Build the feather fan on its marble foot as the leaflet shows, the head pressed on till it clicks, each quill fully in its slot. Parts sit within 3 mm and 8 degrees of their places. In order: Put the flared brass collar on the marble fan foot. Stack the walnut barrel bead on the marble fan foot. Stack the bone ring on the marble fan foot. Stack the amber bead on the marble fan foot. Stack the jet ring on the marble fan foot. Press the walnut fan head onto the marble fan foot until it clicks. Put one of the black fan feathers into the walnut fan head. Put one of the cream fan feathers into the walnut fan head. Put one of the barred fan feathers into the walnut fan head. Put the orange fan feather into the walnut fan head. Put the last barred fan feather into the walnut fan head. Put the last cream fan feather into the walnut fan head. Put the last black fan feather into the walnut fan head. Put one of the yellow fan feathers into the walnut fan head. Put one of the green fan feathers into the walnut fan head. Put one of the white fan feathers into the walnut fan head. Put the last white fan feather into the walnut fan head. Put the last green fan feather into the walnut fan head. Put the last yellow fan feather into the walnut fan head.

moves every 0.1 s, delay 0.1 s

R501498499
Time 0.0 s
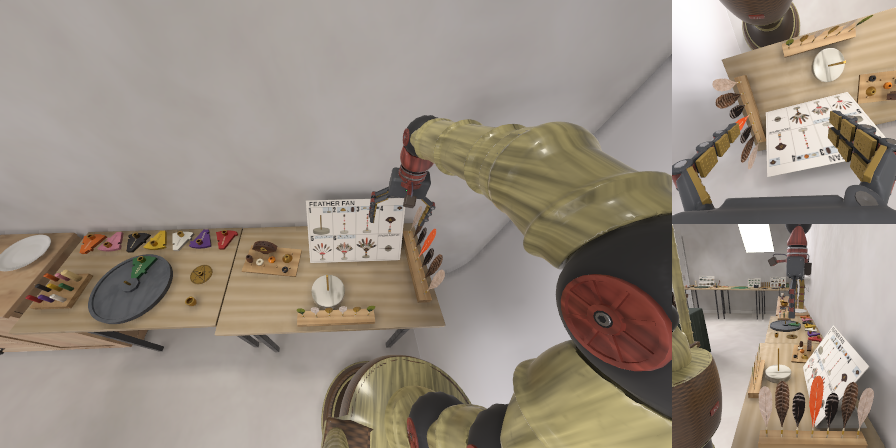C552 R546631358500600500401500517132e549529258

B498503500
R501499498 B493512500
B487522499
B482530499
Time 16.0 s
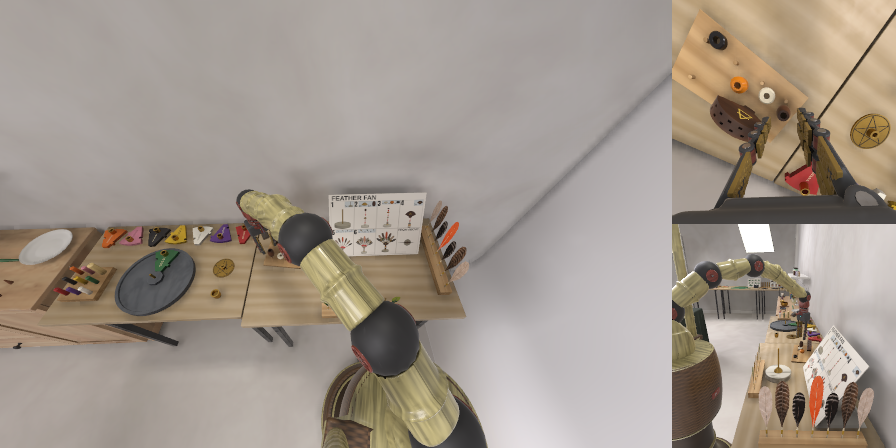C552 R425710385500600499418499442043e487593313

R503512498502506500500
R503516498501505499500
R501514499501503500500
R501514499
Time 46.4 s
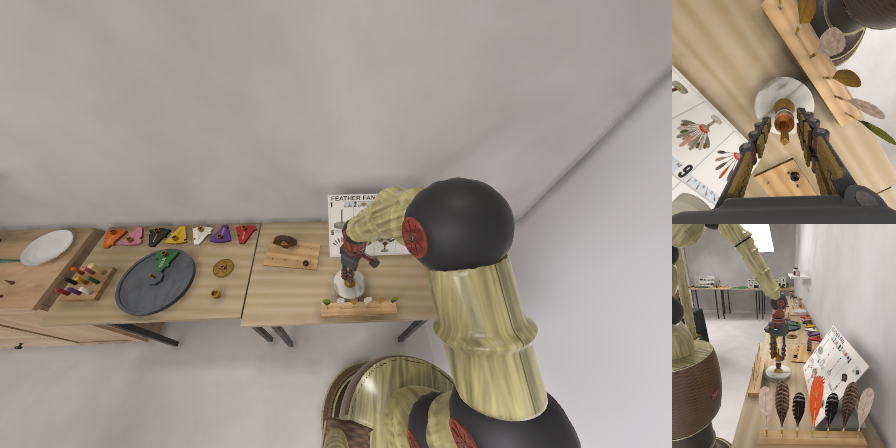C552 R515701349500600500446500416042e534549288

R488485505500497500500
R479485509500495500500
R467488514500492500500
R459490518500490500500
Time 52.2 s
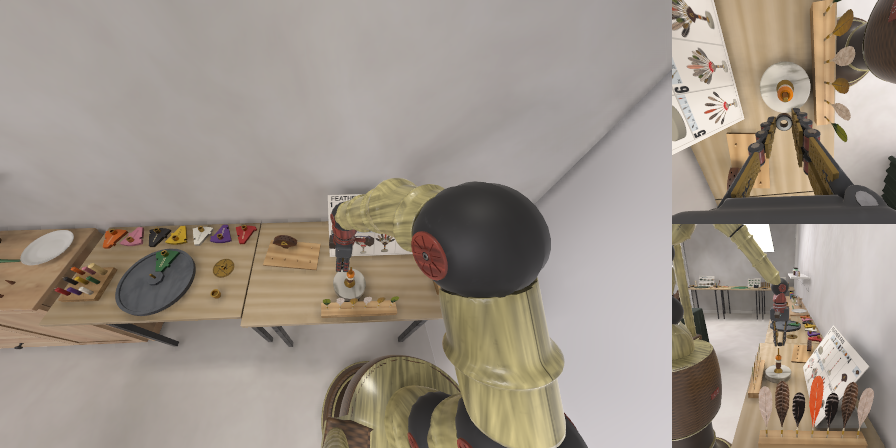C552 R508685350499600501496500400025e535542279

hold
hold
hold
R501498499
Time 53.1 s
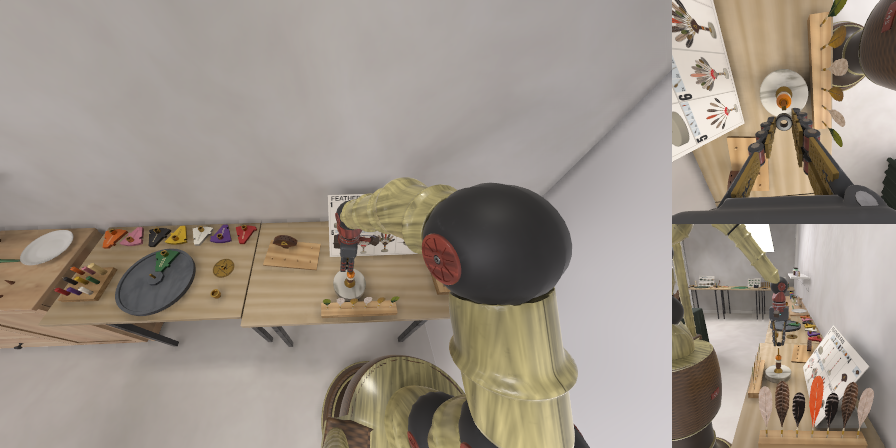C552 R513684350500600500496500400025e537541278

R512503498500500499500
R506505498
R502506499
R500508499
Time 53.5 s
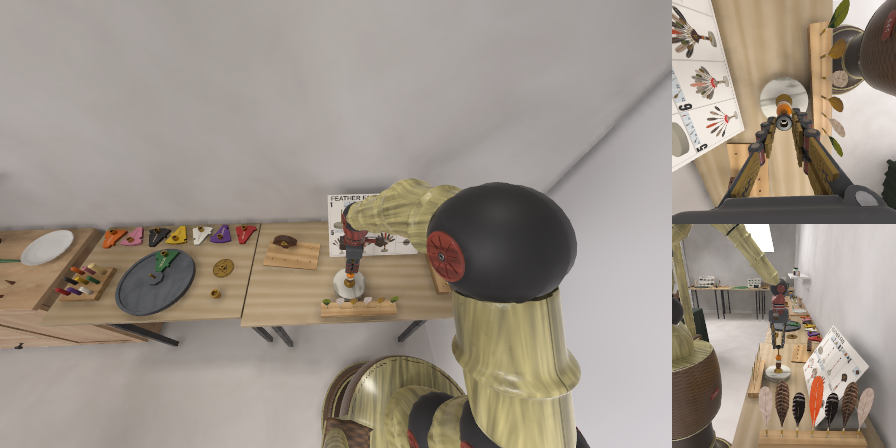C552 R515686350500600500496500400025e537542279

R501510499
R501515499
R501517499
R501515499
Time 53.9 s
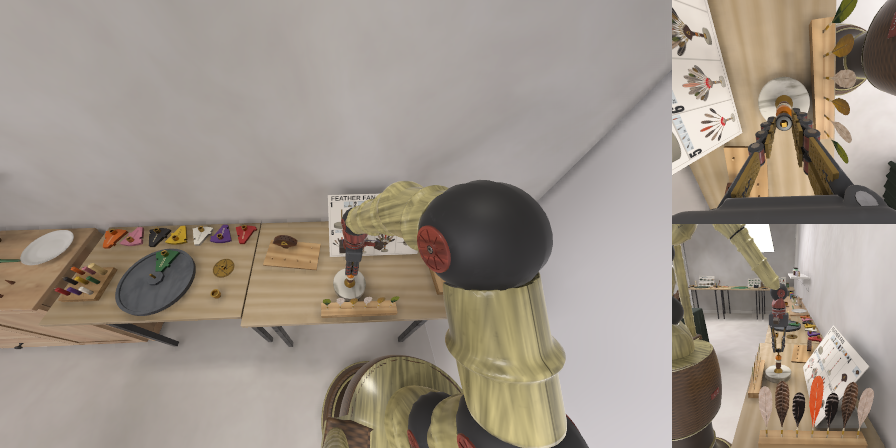C552 R515693350501600500496500400025e536545283

R501510499
hold
R501500499501500500513
hold
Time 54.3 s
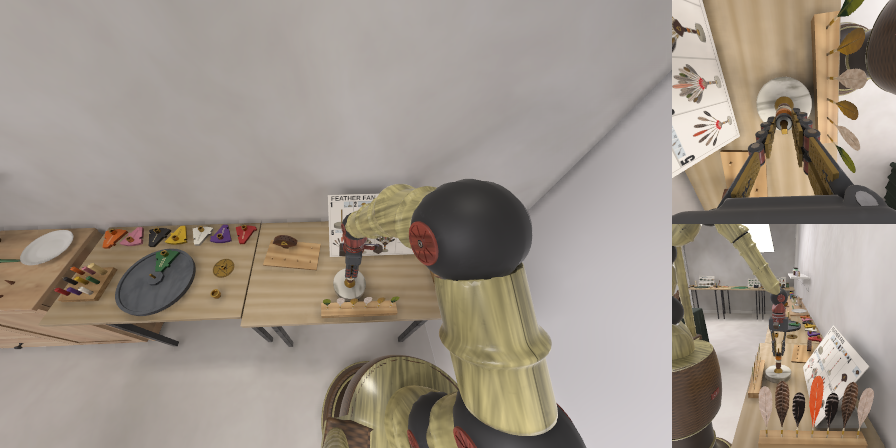C552 R515696350500600500496500400025e535546285

hold
hold
hold
hold
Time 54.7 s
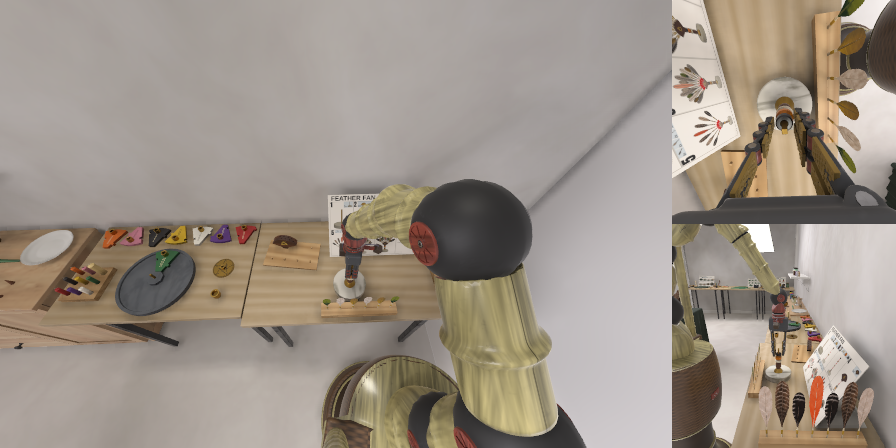C552 R515696350501600500496500400038e535546285

hold
hold
R499493498500500500506
R494488499
R483486500500501501500
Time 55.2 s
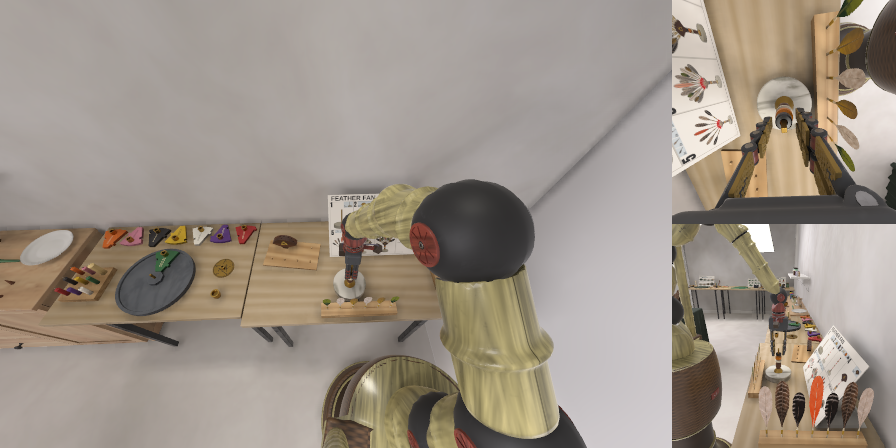C552 R514694349501600500496500400038e535545283

R471488503
R459492511500501500500
R452496520500502500500
R450501527
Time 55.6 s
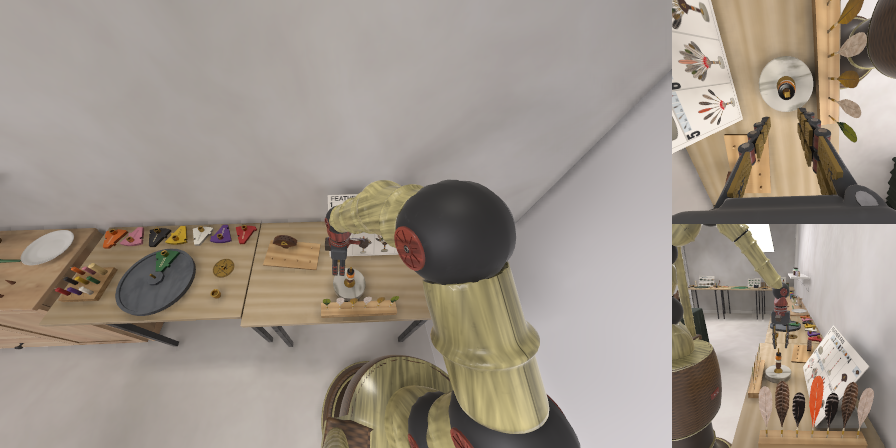C552 R498691355501600500494500400044e528547287

R452503531500501501500
R455504533
R456503534
R455504535501501501500
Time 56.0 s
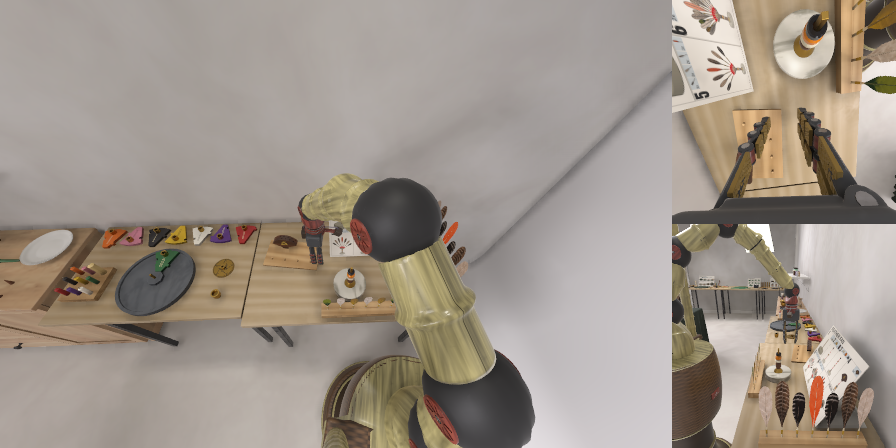C552 R479693368501600499493499400044e517556297

R455505535
R455506535
R455505536501501502500
R455506535
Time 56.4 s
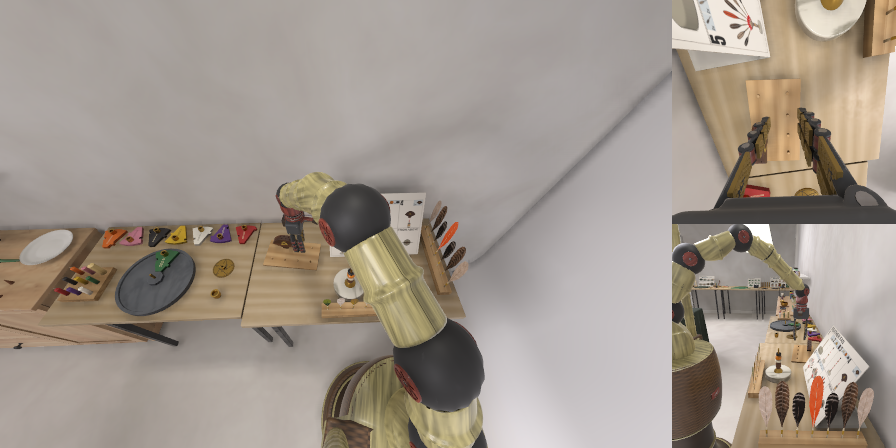C552 R459696383501600499492499400044e506570307

R457507534
R463509529
R471509524501501501500
R483509515
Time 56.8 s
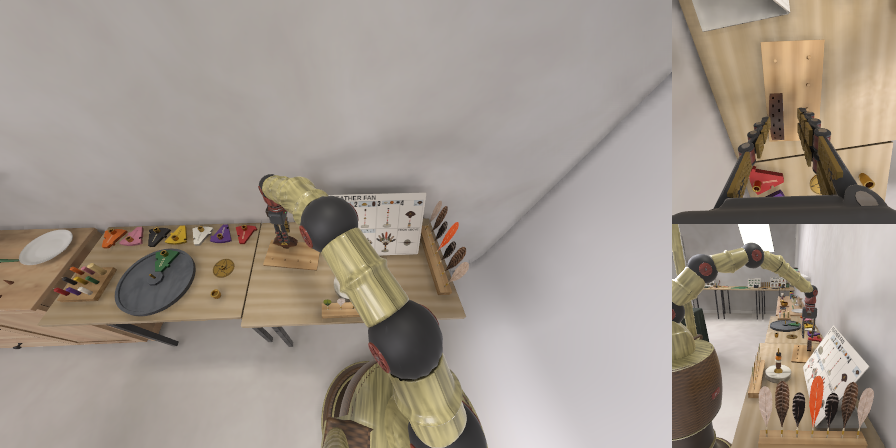C552 R443700395500600499491499400044e497586316

R492508507
hold
hold
R501498499
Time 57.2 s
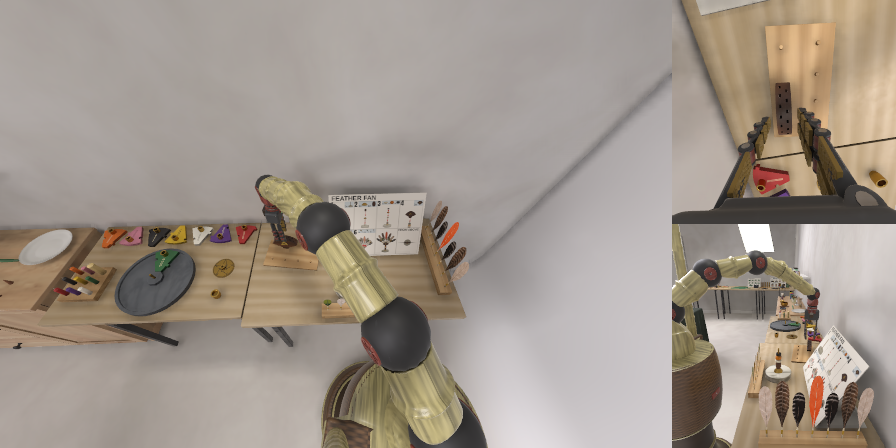C552 R441703398500600500490500400044e496589317

R501499499
hold
hold
hold
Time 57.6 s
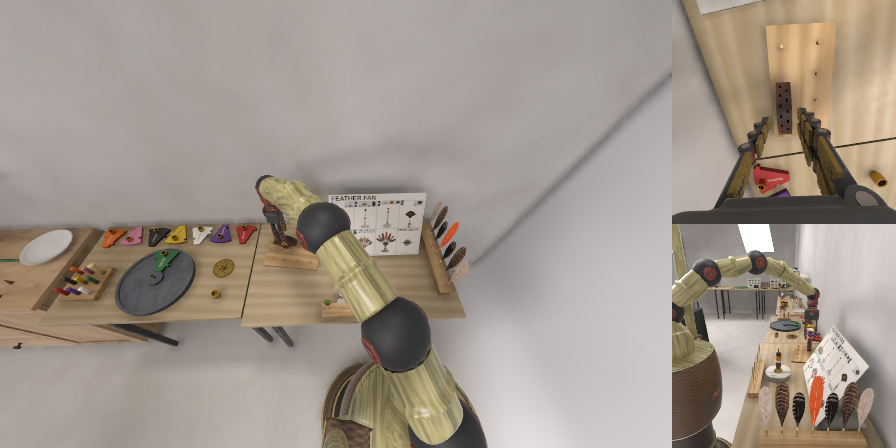C552 R441703398500600500490500400044e496589317

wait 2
R502505498
R502513498
R502520498500499499500
R501521499
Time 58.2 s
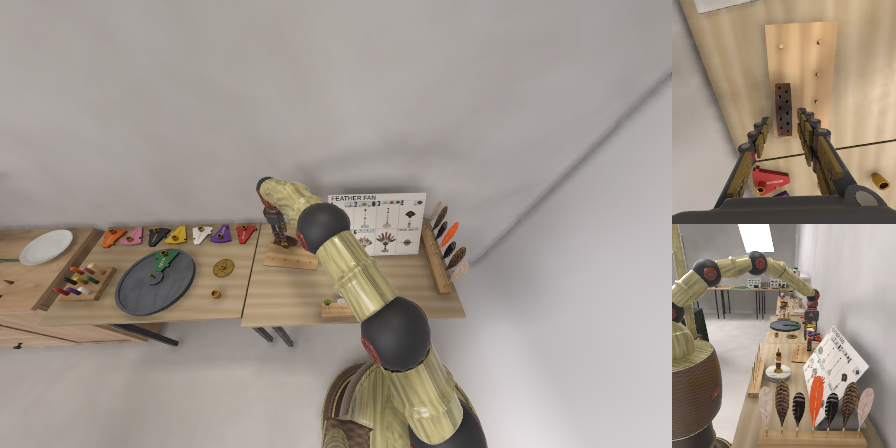C552 R441707398500600500490500400044e495592319

R501519498
R501513498
R501506498
hold
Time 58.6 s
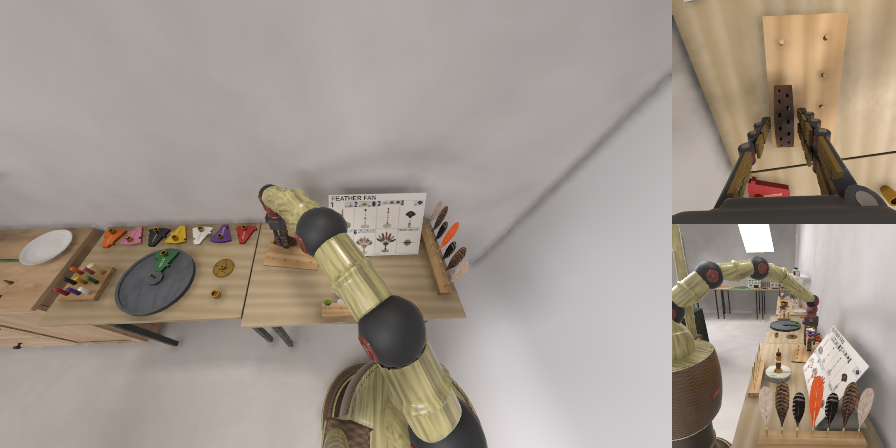C552 R441715397501600500491500400044e494596319

R501498499
R501498499500500500460
R501498499500500500460
R501498499500500501460
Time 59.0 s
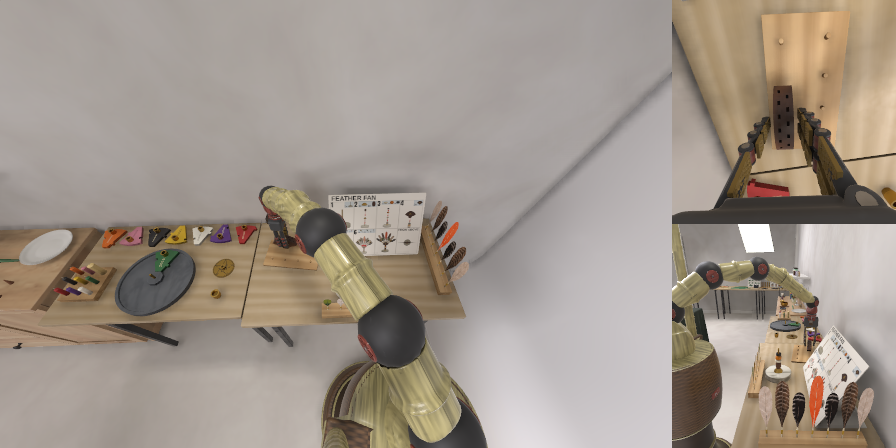C552 R441715398501600500491500400044e494596320

hold
hold
R501497498501500500461
hold
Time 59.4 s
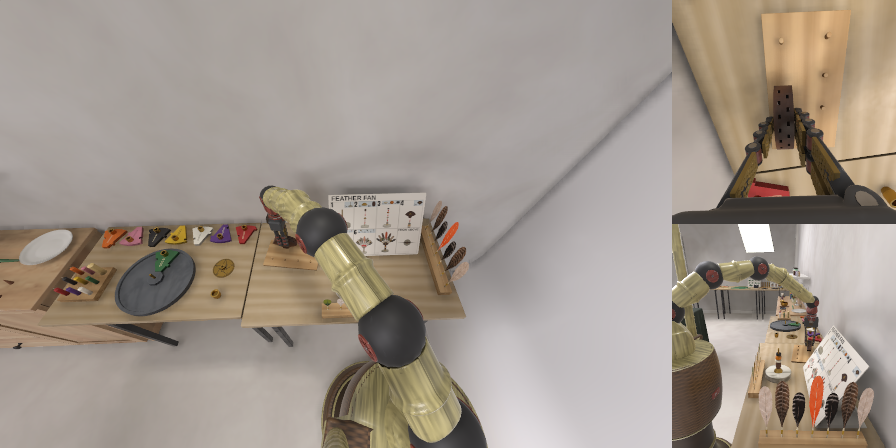C552 R441715397500600500491500400028e494596319

hold
R501498499
hold
hold
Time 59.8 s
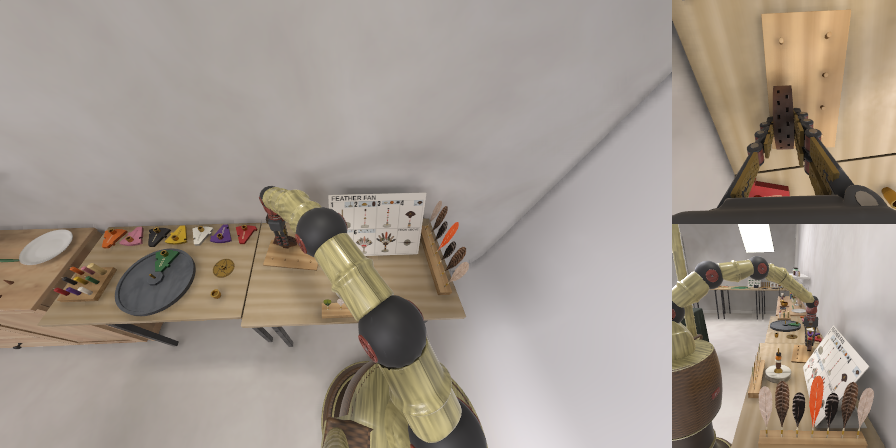C552 R441715398500600500491500400027e494596319

hold
R501491498
R501485498
R501480499
R503480497
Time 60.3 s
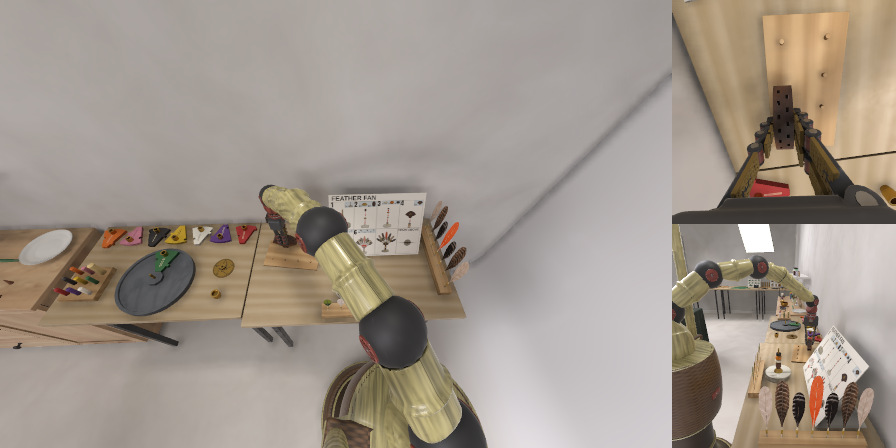C552 R441712397500600501491501400027e495593318

R510479491
R519478483499499499500
R529475475499498500500
R537472468499497500500
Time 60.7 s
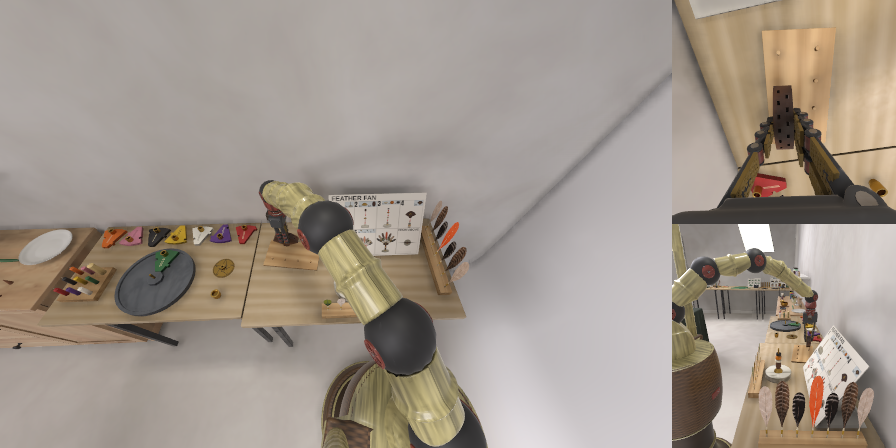C552 R447704393500600501492501400027e500581313

R542473464500497500500
R542474464500497499500
R541476464499497499500
R541477465499497499500
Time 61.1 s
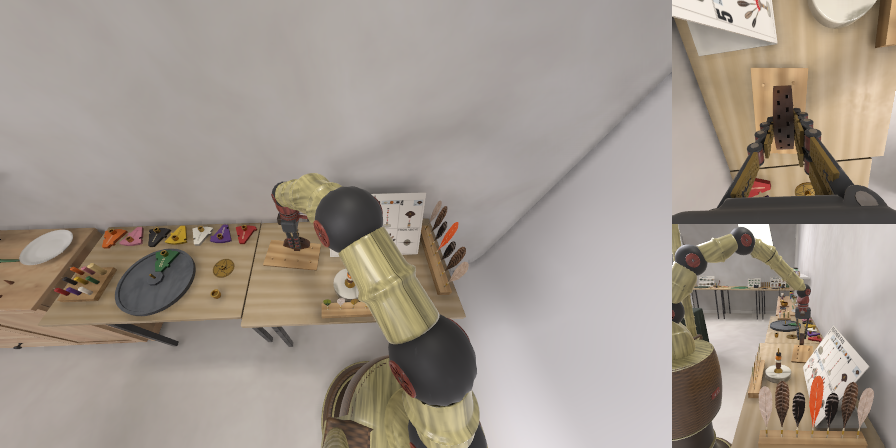C552 R463694379499600501497501400027e511563302

R542477464499497499500
R543476464499497499500
R543475464499497499500
R542476464
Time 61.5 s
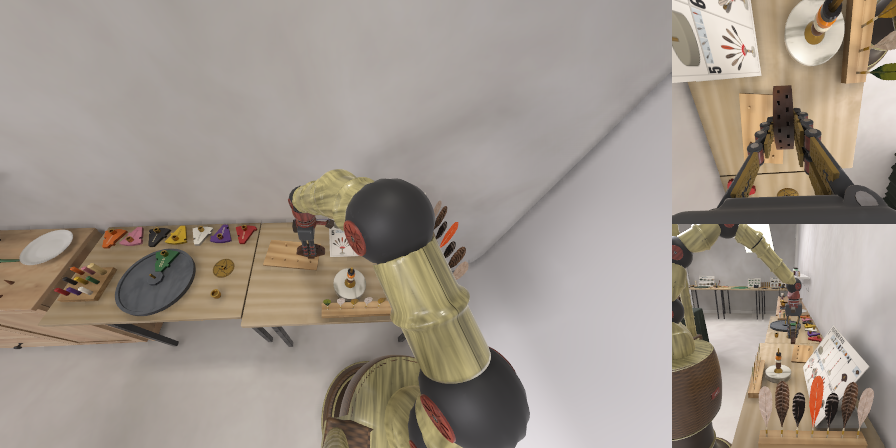C552 R480685365499600501501501400027e523549288

R540477465499498499500
R537480468499497499500
R528484476
R519489484499499499500
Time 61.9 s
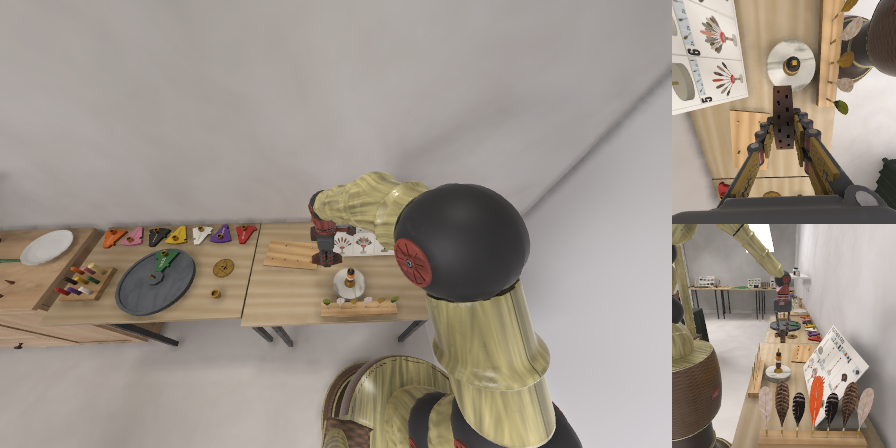C552 R496676351499600501505501400027e532541275

R509494492
hold
hold
hold
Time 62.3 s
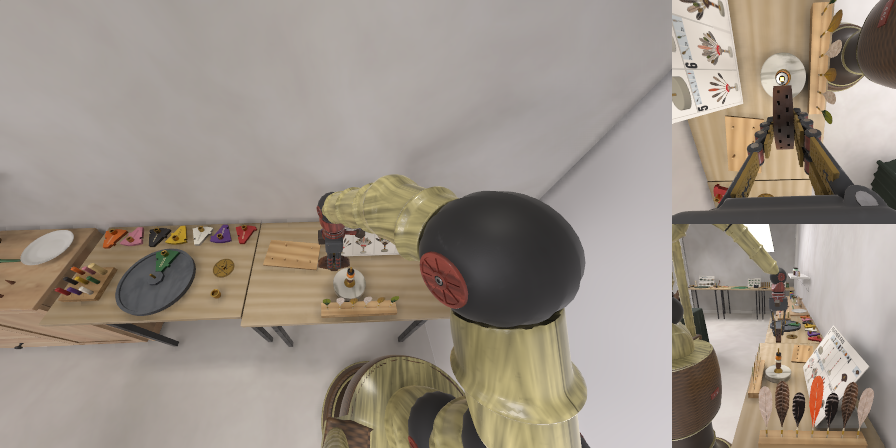C552 R499675349500600500505500400027e533540274

hold
hold
hold
R507498500
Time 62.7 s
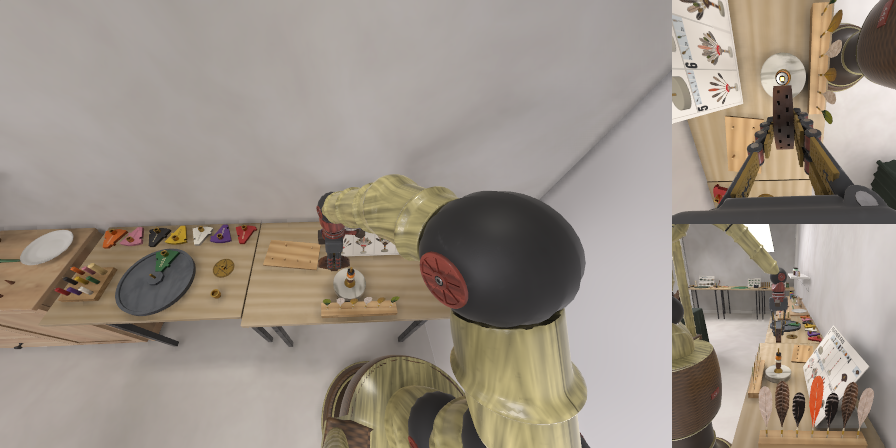C552 R499675349500600500505500400027e533540273

R515498500
R525497500
R530497499
R530497499
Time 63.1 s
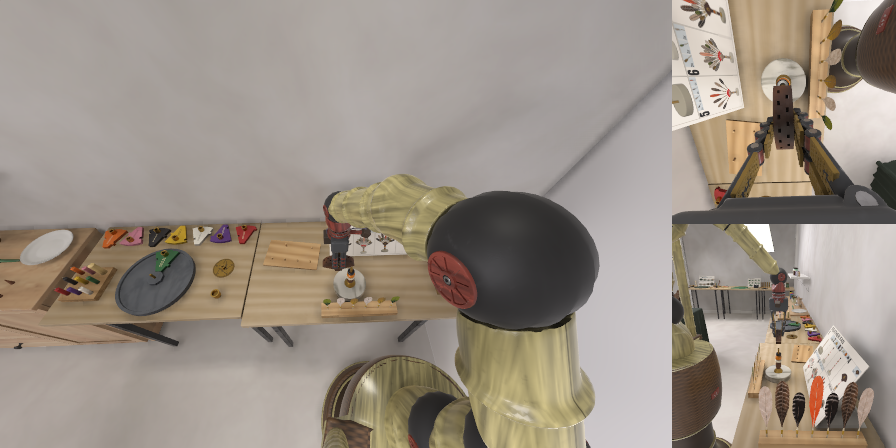C552 R506674349500600500505500400027e537539272

R525499499
R516501500
R509503500
R504505499
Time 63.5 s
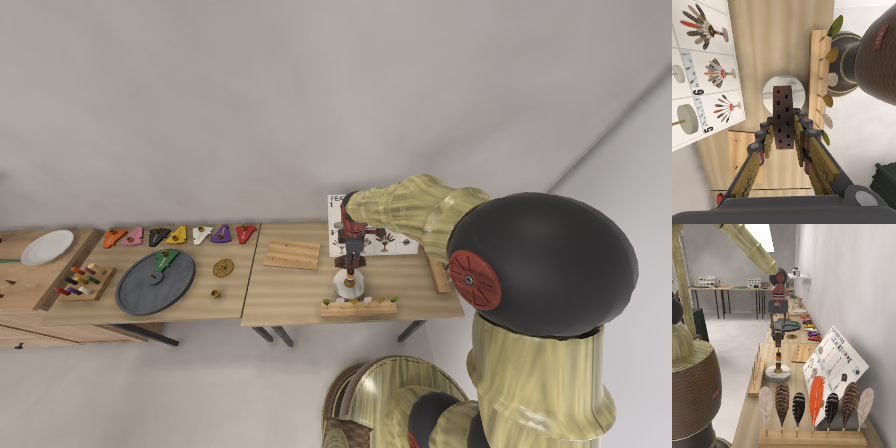C552 R514675349500600500505500400027e539539272

R502507499
R501508498
R501508498
R501506499
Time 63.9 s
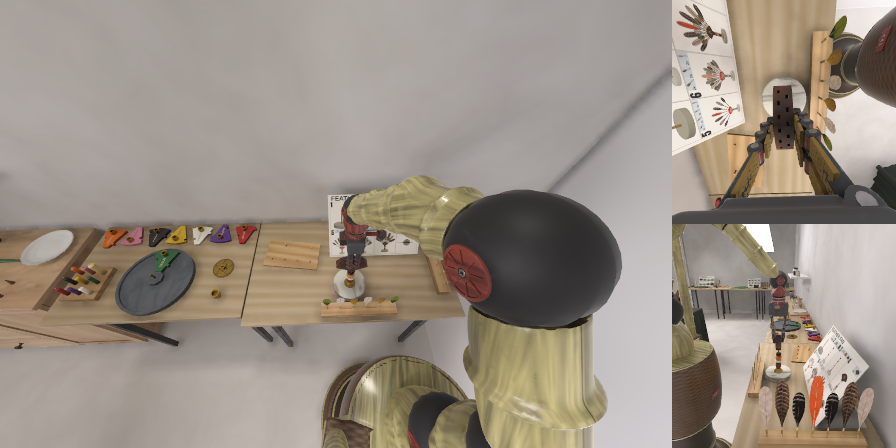C552 R515679349500600500505500400027e539540274

R501507498
R501508498
R501507499
R501508499
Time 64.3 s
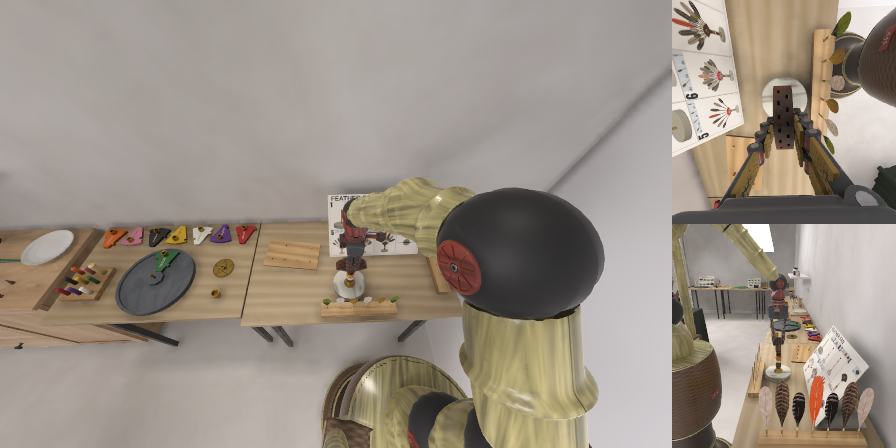C552 R515681350500600501505501400027e538541276

R501510498
hold
hold
hold
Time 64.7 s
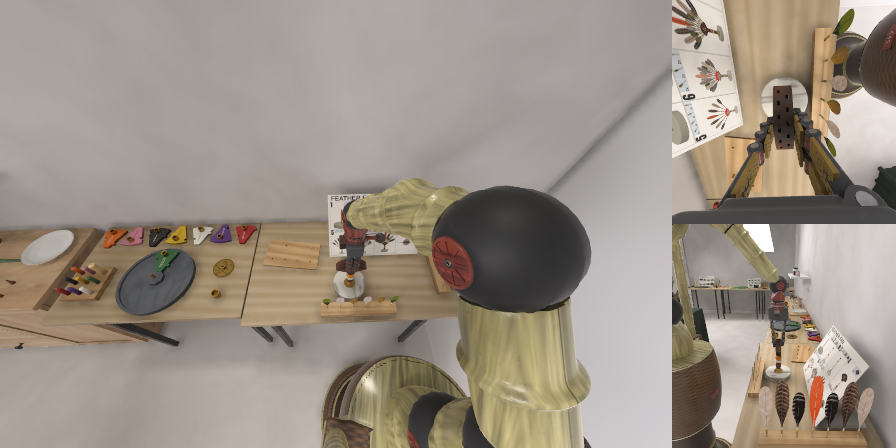C552 R515683350500600500505500400027e538541277

R501502498
hold
R501500498
R501499498
R501497498
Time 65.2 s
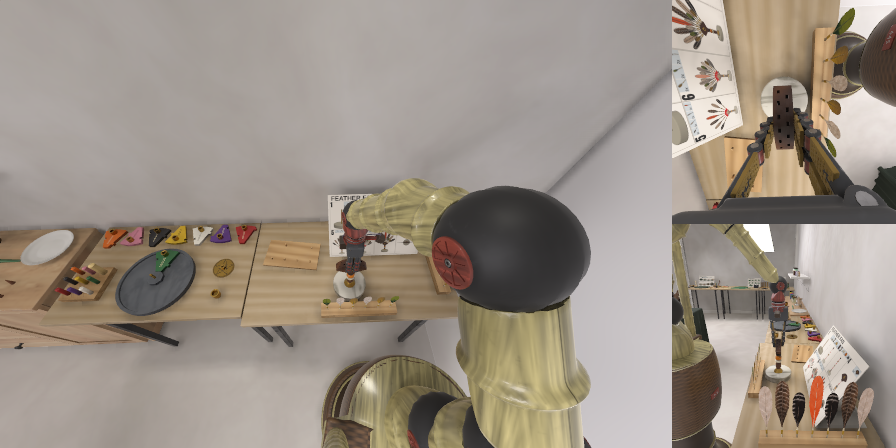C552 R515683350500600500505500400027e538541277

R501496498
R501495498
hold
hold
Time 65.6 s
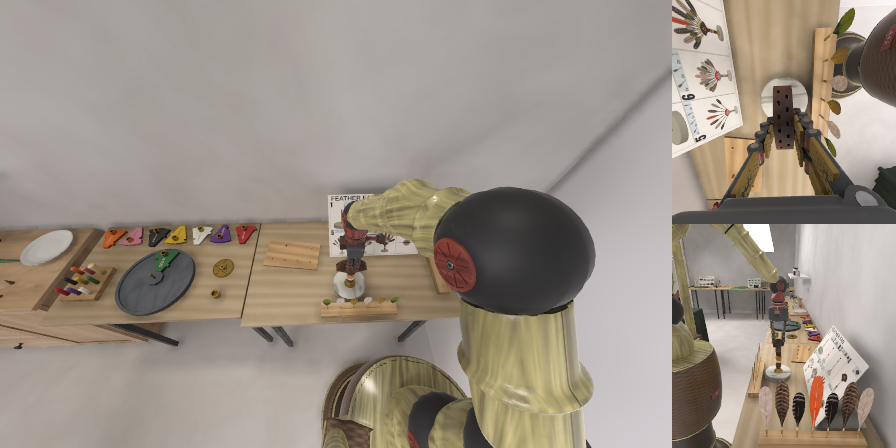C552 R515683349500600501505501400027e538541275

R501497499500500500513
R501498499
hold
hold
hold
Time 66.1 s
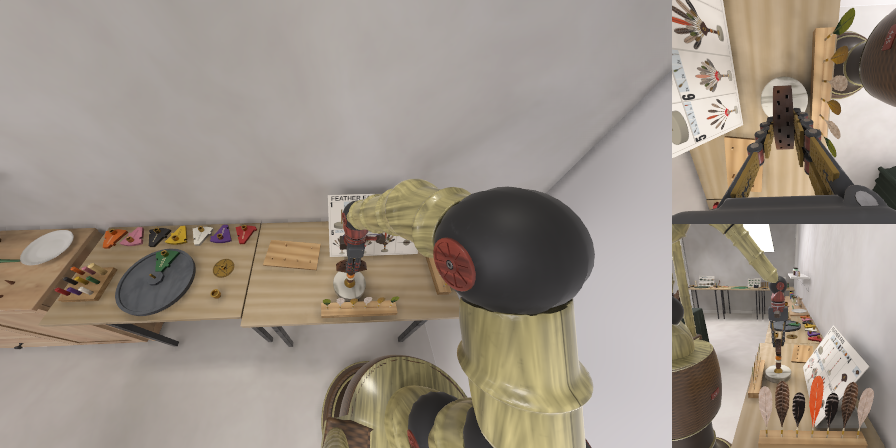C552 R515683349500600501505501400027e538541276

hold
hold
hold
hold
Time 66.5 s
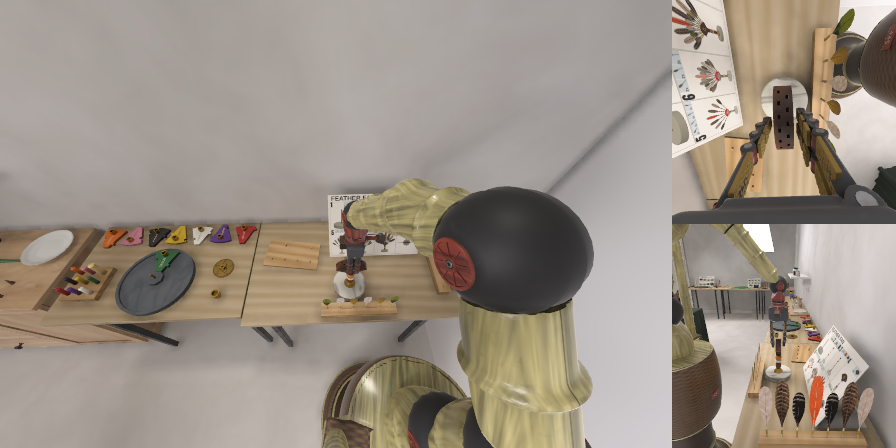C552 R515683349500600500505500400040e538541276

hold
R501489498
R501479498
R502474499
R505477499500502500500
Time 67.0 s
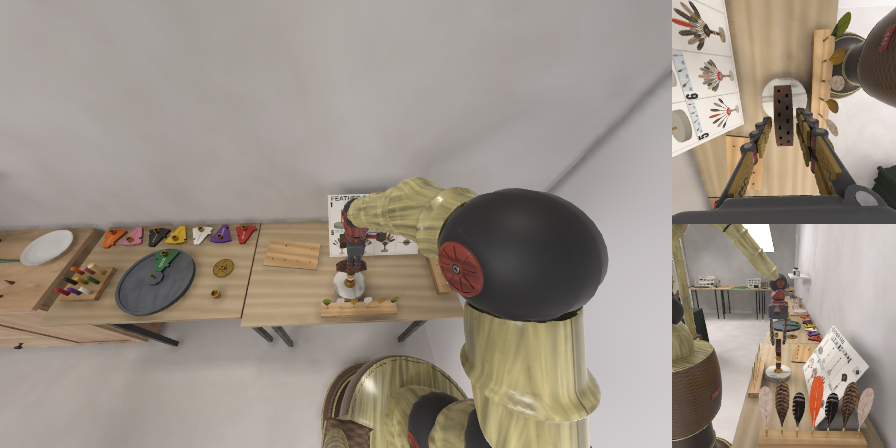C552 R515678349500600501505501400040e539539272

R513481501500507500500
R523485504500513500482
R534488506499517501500
R542491507499519500500
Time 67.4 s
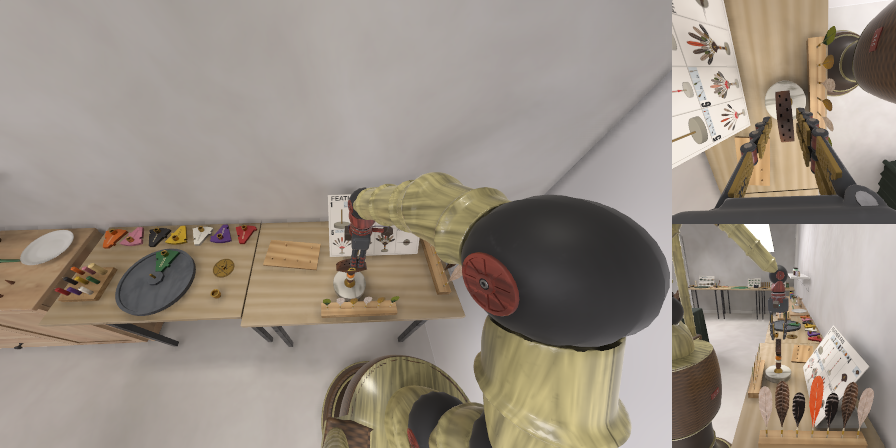C552 R522671351500600501492501400040e543537270

R545493508500520500500
R545495508500520499500
R546496508500520499500
R546497509500520499500
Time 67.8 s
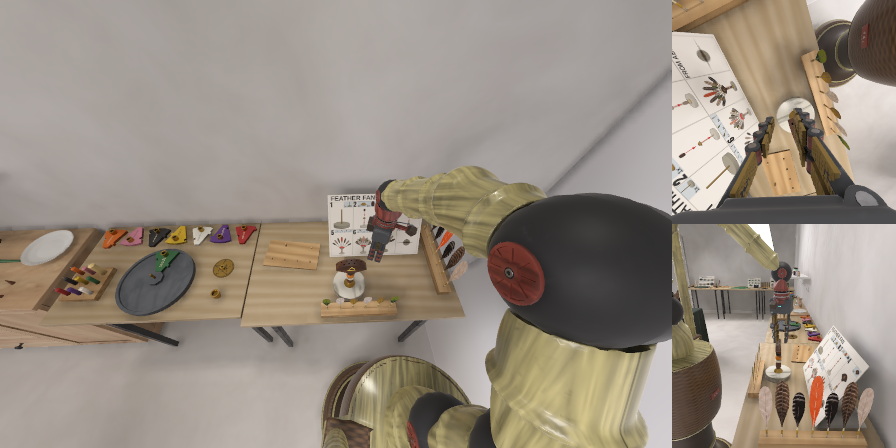C552 R540669355499600500464499407023e548537270

R546497509500520499500
R546497509500520498500
R546497509500520498500
R546497510501520499500
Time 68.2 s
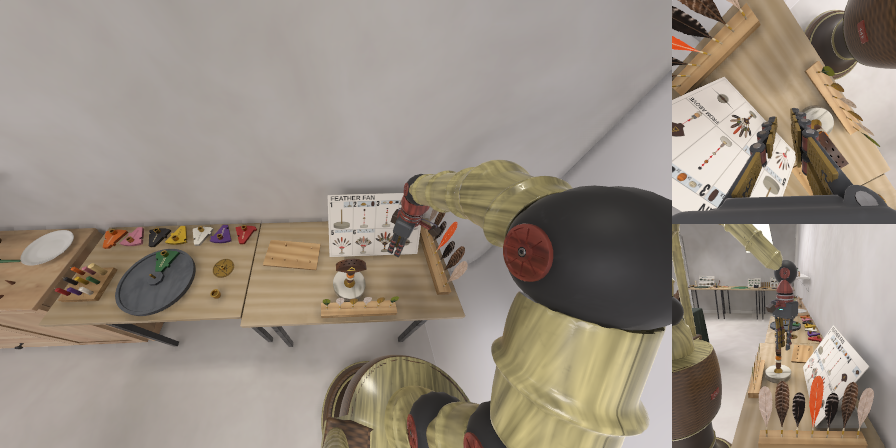C552 R559668359499600500438499421022e554538274

R547497510501520499500
R547498509500520499500
R546498509500520499500
R546498509500520499500
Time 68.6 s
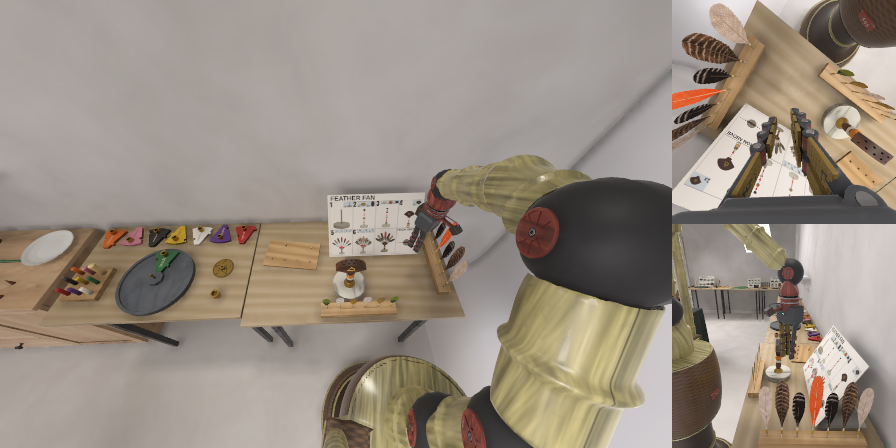C552 R578668363499600500418499443022e560540278

R546498509500520499500
R545499509500520499500
R544499509500520499500
R542501508500520499500
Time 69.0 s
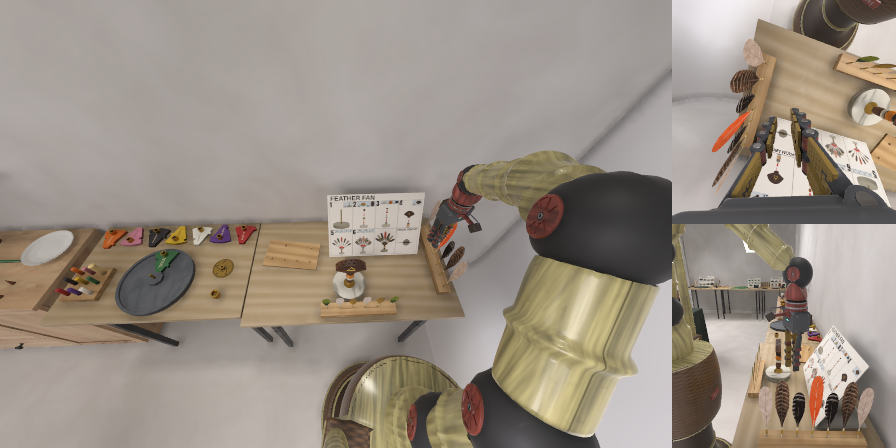C552 R597668367499600500405499469022e568543284

R538503507501519499500
R531505506501516499500
R520506504500511499500
R509506502500506499500
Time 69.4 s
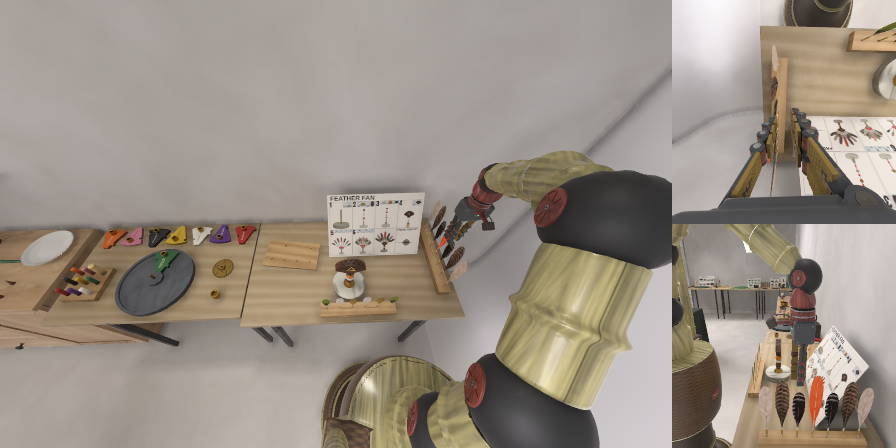C552 R612670370499600500400499494022e574547288

R502504499
hold
hold
hold
